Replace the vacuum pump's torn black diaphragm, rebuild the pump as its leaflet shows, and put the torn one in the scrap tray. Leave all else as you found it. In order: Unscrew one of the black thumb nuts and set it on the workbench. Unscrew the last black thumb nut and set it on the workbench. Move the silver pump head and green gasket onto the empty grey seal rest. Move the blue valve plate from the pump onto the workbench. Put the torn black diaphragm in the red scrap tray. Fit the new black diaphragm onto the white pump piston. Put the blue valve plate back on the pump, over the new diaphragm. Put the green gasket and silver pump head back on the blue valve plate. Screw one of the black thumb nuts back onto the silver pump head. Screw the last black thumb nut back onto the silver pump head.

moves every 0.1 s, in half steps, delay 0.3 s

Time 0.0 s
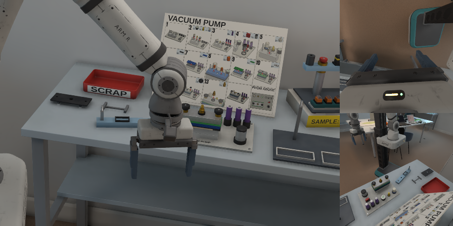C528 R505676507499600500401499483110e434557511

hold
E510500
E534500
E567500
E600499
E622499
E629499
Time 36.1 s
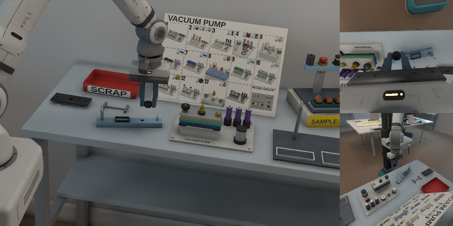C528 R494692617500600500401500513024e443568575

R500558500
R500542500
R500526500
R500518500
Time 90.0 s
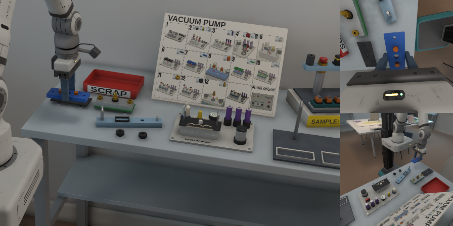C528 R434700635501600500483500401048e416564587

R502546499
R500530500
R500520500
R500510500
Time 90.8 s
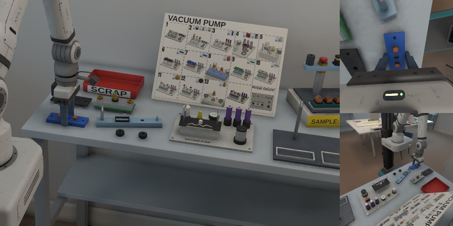C528 R434717635500600500483500401048e421573599

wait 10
R500500500500500500515
R500500500500500500514
hold
hold
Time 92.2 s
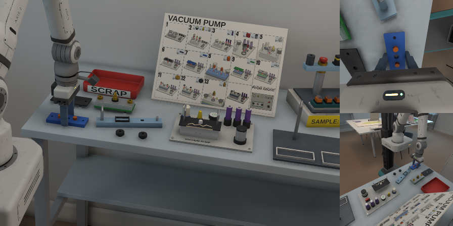C528 R434717635500600500483500401048e420573599

hold
hold
R500480500
R500456500
R499428498
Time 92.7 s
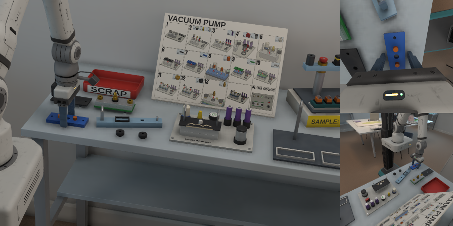C528 R434717635500600500483500401062e420573599

R501410497
R507400497
R518404497500500500510
R546424496
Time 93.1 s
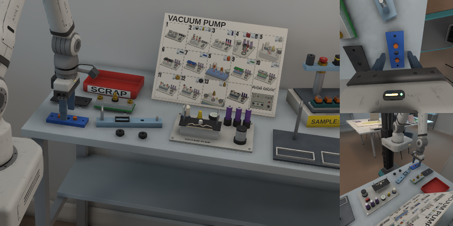C528 R434706635500600500483500401062e417565589

R575450493
R598476490
R606492489
R608500490
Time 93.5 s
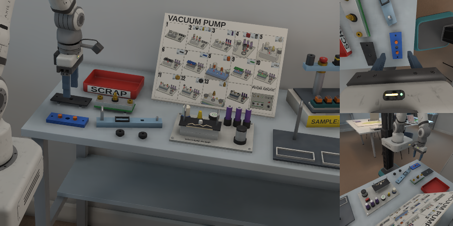C528 R441688634500600500483500401068e417559577

R608500490
R606500489
R606500489
R608500490
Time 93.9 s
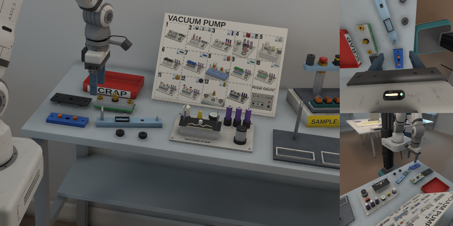C528 R462686632499600500483500401072e427562577

R608500490
R608500488
R606500489499500498500
R606500489
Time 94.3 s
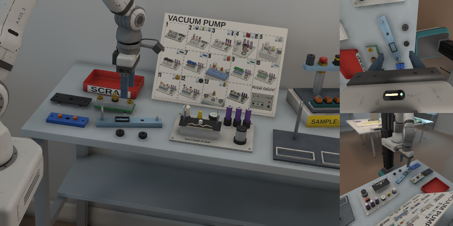C528 R485686629499600500483500401072e438567578

R606500489
R608500488
R606500489
R600500491
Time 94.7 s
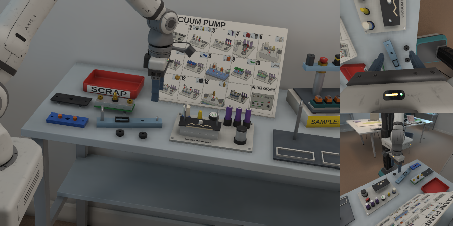C528 R507687627499600500483500401072e450574579

R589500491
R562510494
R535520496
R513516499
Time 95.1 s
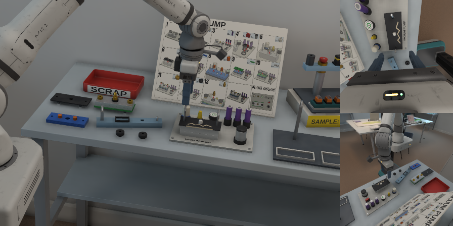C528 R529687625499600500483500401072e462584579

hold
hold
hold
hold
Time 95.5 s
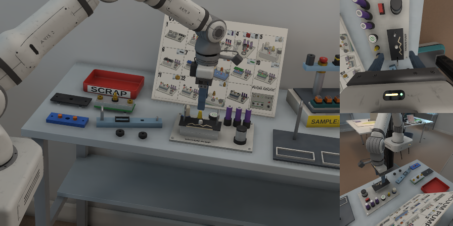C528 R536690624500600500483500401072e465588580

R500500500
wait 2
R500516500
R500532500
R500546500
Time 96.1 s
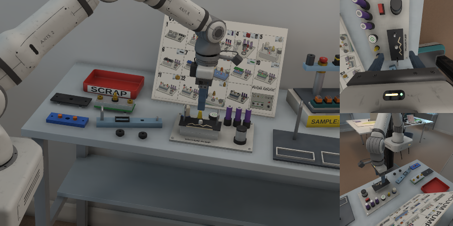C528 R536690624500600500483500401072e465588580

R500550500
R500550500
R500548500
R500544500
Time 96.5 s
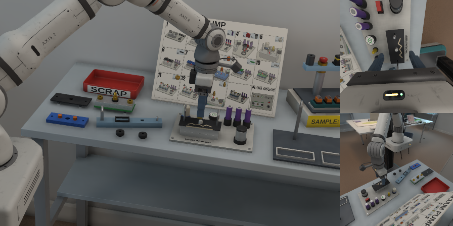C528 R536698624500600500483500401072e467591581

R500534500
R500520500
hold
R500500500
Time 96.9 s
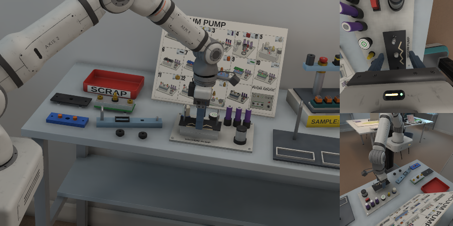C528 R536707624500600500483500401072e470596583

R500498500500500500478
hold
hold
R500500500
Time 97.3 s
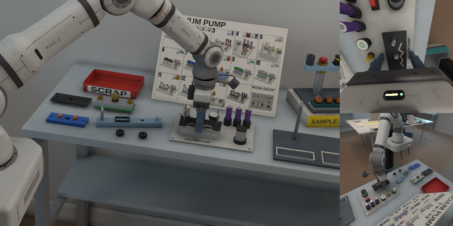C528 R536708624500600500483500401072e470596583

hold
hold
hold
R500500500500500500490
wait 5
R500484500
R500466500
R500448500
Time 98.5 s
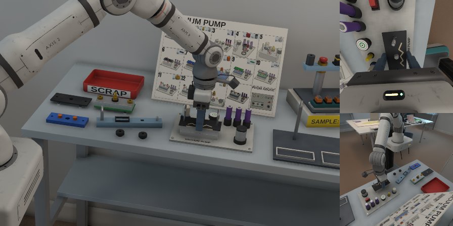C528 R536708624500600500483500401055e470596583

R500442500
R500440500
R497440503
R480452519
